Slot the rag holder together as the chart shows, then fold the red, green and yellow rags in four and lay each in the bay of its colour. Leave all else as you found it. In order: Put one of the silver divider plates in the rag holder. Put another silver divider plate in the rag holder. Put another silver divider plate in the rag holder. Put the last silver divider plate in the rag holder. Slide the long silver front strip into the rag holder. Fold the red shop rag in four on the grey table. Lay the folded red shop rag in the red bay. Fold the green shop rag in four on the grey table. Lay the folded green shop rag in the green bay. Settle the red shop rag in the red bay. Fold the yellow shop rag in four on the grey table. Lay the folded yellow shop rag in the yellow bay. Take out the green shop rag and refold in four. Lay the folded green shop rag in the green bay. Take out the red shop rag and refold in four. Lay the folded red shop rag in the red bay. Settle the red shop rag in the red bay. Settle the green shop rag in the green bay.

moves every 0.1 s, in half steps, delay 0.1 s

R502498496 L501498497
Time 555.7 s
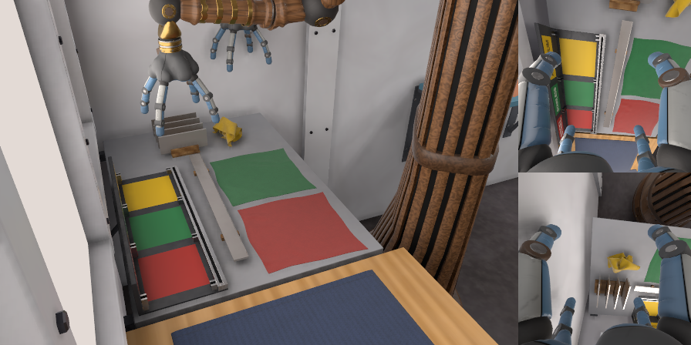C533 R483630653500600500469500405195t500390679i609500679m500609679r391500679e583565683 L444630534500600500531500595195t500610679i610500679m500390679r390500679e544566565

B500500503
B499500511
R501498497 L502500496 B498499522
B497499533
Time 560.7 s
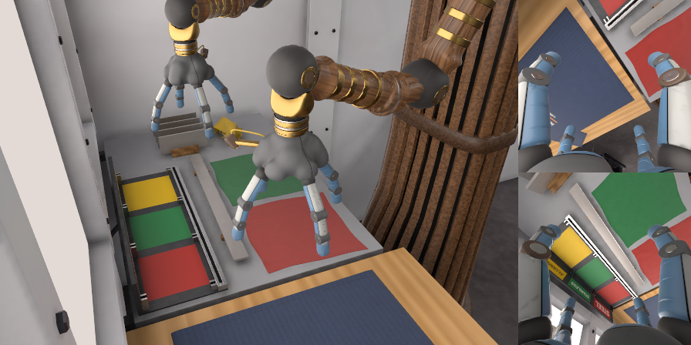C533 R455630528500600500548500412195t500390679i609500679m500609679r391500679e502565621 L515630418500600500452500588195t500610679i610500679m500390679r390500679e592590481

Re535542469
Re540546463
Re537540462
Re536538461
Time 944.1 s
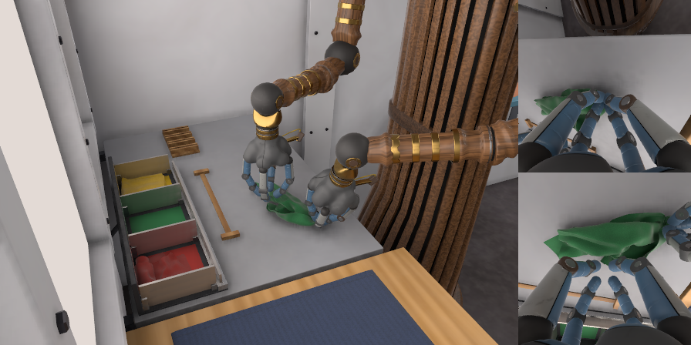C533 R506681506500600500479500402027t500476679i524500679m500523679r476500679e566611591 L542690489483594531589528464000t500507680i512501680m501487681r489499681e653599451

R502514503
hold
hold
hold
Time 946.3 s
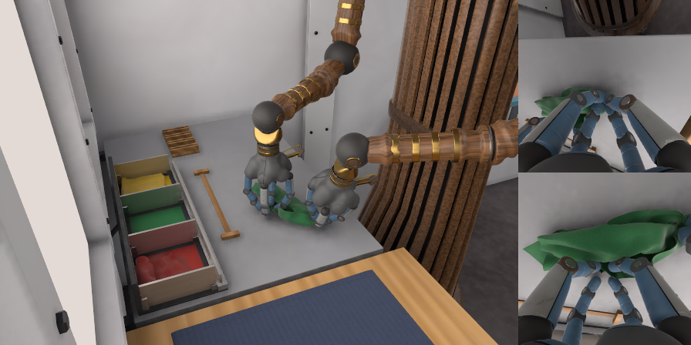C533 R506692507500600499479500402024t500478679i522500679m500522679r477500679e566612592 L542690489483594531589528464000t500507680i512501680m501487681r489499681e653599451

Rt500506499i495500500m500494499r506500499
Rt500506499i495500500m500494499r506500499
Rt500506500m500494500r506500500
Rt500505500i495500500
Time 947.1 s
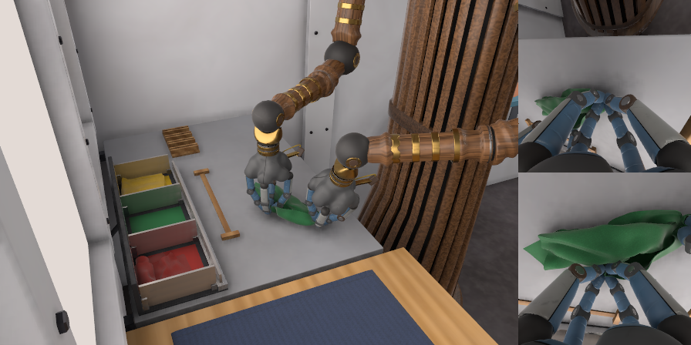C533 R506691507500600499479499402006t500488681i515500680m500514681r487500680e566611592 L542690489483594531589528464000t500507680i512501680m501487681r489499681e653599451

Rr509500501
Rr509500499
Rt500506497i494500497m501491496r507500495
Rt500509496i491500496m500488495r508500492
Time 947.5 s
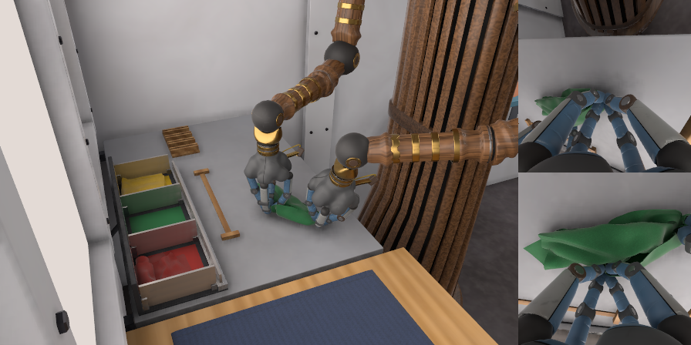C533 R506691507500600499479499402007t500487680i516500680m500513681r492500683e566611592 L542690489483594531589528464000t500507680i512501680m501487681r489499681e653599451

hold
hold
hold
Rt500510495i487500493m501484491r513500492
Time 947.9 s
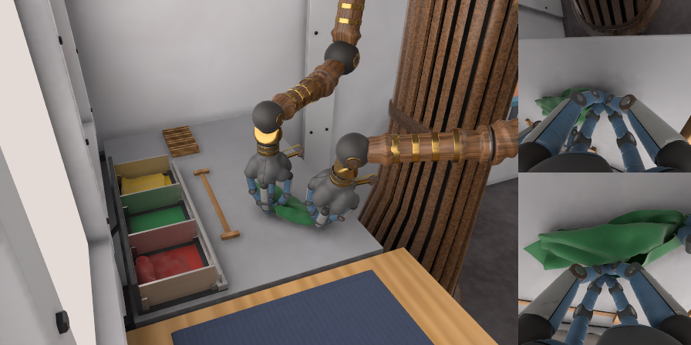C533 R506692507500600499479499402004t500489680i515500680m499512681r491500680e566612592 L542690489483594531589528464000t500507680i512501680m501487681r489499681e653599451

R501498502t500514492i482500489m501478487r519500488
R501490502t500515491i480500488m501477486r520500487
R501478502
R502464503r520499487
R502454503
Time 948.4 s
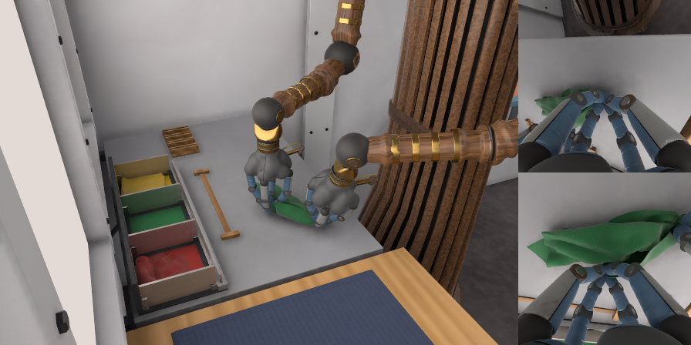C533 R506687507500600499479499402002t500490679i514501679m501512681r492501680e566612592 L542690489483594531589528464000t500507680i512501680m501487681r489499681e653599451

R499458503
R499470503
R501484502
R501494502
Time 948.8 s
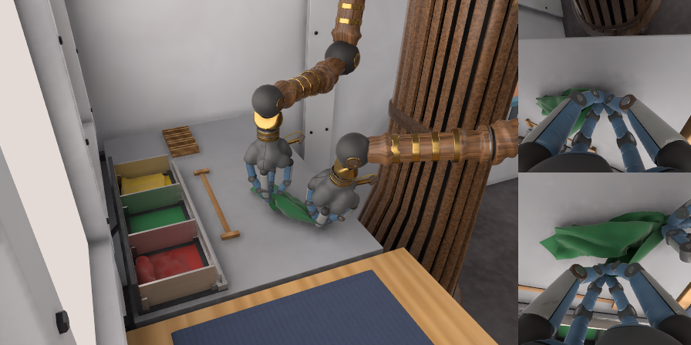C533 R506680507500600499479499402002t500490679i514501679m500512681r492501680e566612592 L542690489483594531589528464000t500507680i512501680m501487681r489499681e653599451

hold
hold
R503494505499496498500 L499492503498496501500
R505490507494494499500 L499482498498492501500
R505482511490490500500 L499468496497484502500
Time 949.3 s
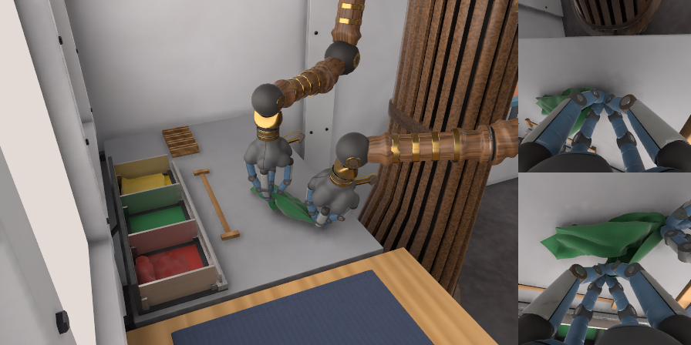C533 R506680507501600499480499402002t500490679i514501679m500512681r492501680e567612593 L542689489482594530589528465000t500507680i512501680m501487681r489499681e654598452

R507474514487486499500 L497456492495476503500
R509466516484484499500 L494446492495470503500r524501485
R509464520482482498500 L493440493495468503500
R504458524480482499500 L485432496493468505500
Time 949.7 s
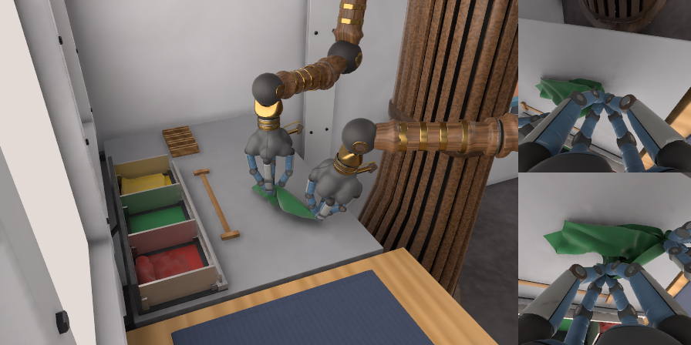C533 R508674509502599488491489401002t500490679i514501679m501512681r492501680e571613600 L541679486475594523594529482000t500507680i512501680m501487681r489499681e661598456

R494454531480486499500 L474428501493472505500e500510522
R479450544484498501500 L453430513495486506500e469520519
R463448552488508503500 L436436527493502507500e443530522
R452448557491516504500 L424442535492514506500e424534527
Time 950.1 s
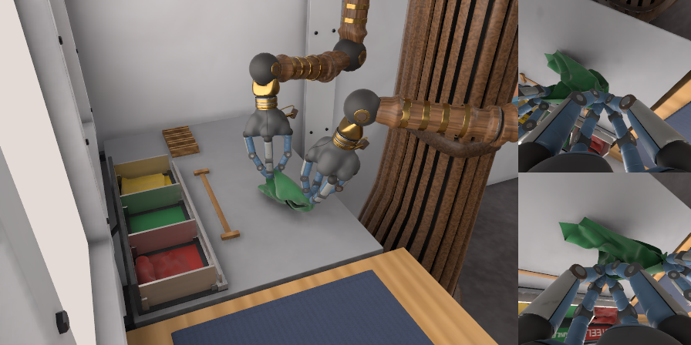C533 R505663517502597475497475403002t500490679i514500679m501512681r492501679e575614607 L532664487468594515594533495000t500507680i512501680m501487681r489499681e655602460

R447448558492520506500 L421446540492520506500
R447448558492522506500 L421448540492522506500
R447448558493522505500 L423448540493522507500
R447448558495520506500 L423446540491520508500
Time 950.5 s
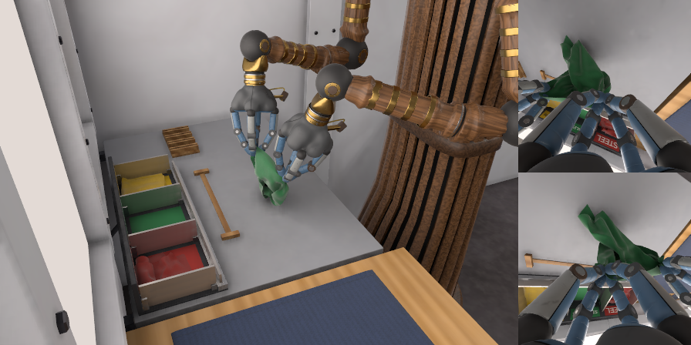C533 R493652528494595469484469406002t500490679i514500679m501512681r492501679e577613610 L515652495467593514591536479000t500507680i512501680m501487681r489499681e637609470

R448446555495520506500 L423444540491518508500
R447444553493518507500 L425442539493516507500
R443440548494514509500 L428440537493512507500
R443438544494510509500 L431436537491508508500
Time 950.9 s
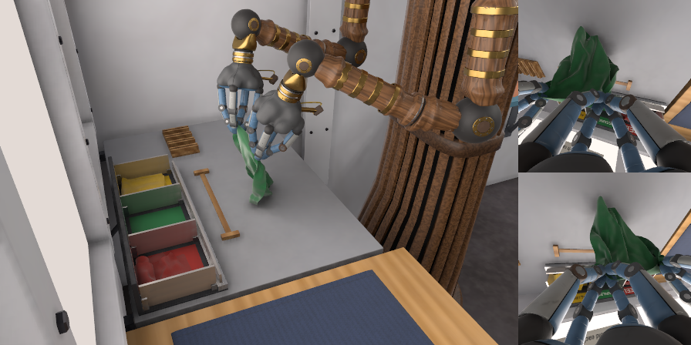C533 R480640540485593466472463411002t500490679i514500679m501512681r492501679e575613610 L497640503463592515585539465000t500507680i512501680m501487681r489499681e618613488

R443436541496508508500 L433436536492506510500
R450442537496506508500 L440440533494506509500
R455450530496506508500 L449448528496506508500
R470464520 L465462519
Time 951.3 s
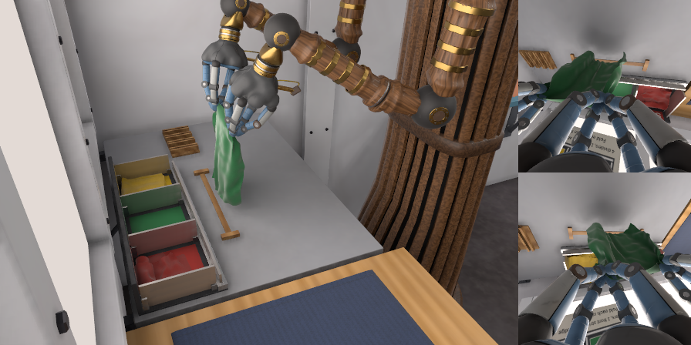C533 R468627548478590463470458415002t500490679i514500679m501512681r492501679e568613606 L483627510459590513580542458000t500507680i512501680m501487681r489499681e602612505

R485476513499502503500 L481476511498500504500
R495488503 L492488503
hold
R503498498 L503500498498500501500
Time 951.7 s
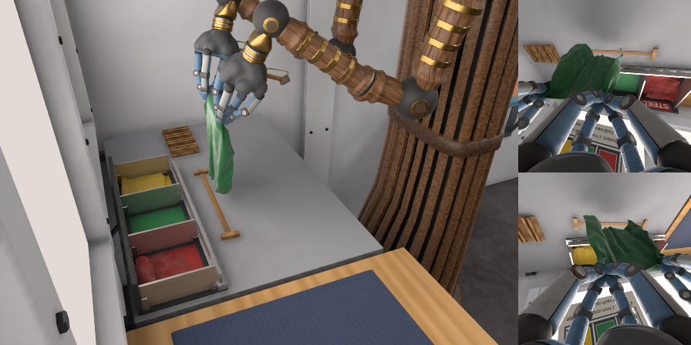C533 R464623551476589463469456415002t500490679i514500679m501512681r492501679e566613604 L478622512457590512579543457000t500507680i512501680m501487681r489499681e599611509

hold
hold
L503498501
hold
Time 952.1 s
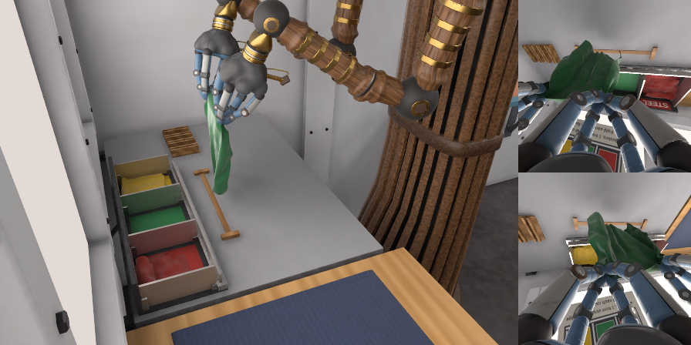C533 R464623551476590463469456415002t500490679i514500679m501512681r492501679e566613604 L478623512457590511579543457000t500507680i512501680m501487681r489499681e599611509

R503498498
L504498499
R503498498
hold
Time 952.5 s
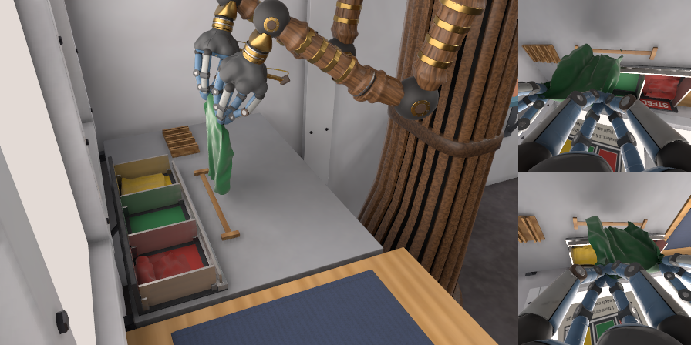C533 R464623550476590463469456415002t500490679i514500679m501512681r492501679e566613604 L478623512457590511579543457000t500507680i512501680m501487681r489499681e599611509

hold
hold
hold
hold
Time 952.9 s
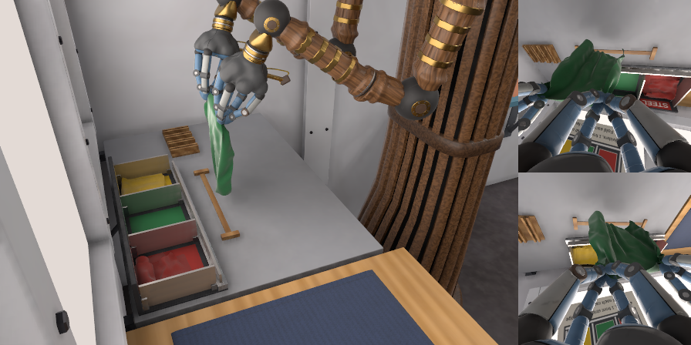C533 R464623550476589463469456415002t500490679i514500679m501512681r492501679e566613604 L478623512457590511579543457000t500507680i512501680m501487681r489499681e599611509

hold
hold
hold
hold
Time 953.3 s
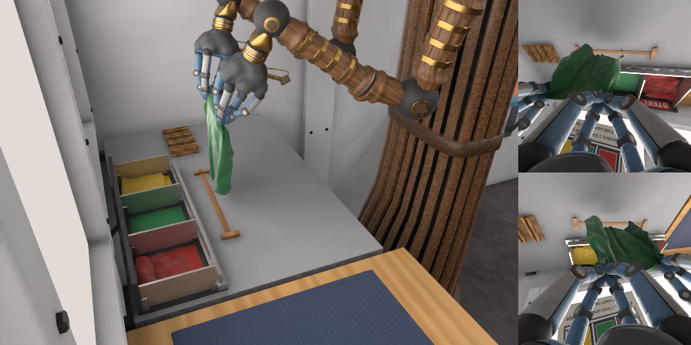C533 R464622550476589463469456415002t500490679i514500679m501512681r492501679e566613604 L478623512457590511579543457000t500507680i512501680m501487681r489499681e599611509

hold
hold
hold
hold
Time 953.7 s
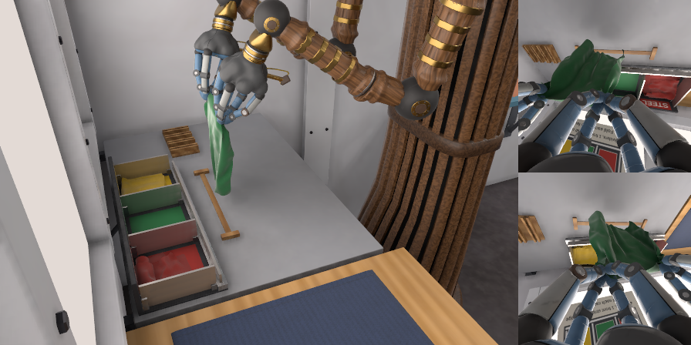C533 R464623550476589463469456415002t500490679i514500679m501512681r492501679e566613604 L478623512457590511579543457000t500507680i512501680m501487681r489499681e599611509

hold
hold
hold
hold
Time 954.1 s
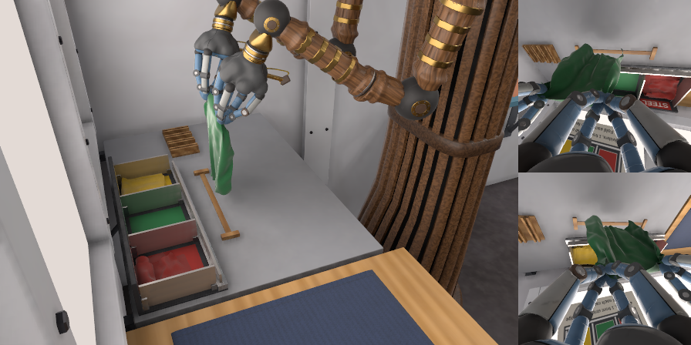C533 R464623550476589463469456415002t500490679i514500679m501512681r492501679e566613604 L478623512457590511579543457000t500507680i512501680m501487681r489499681e599611509

hold
hold
hold
hold
